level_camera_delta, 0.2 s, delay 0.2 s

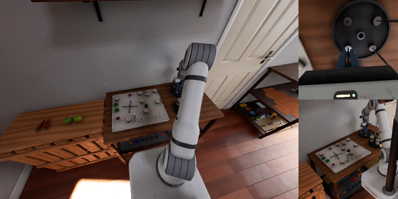R 257 596 667, 0 100 0, 98 0 22, 10. Base. Camera 1527, 0 74 67, 100 0 0

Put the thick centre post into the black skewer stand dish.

R500499500500500500522 B500500500
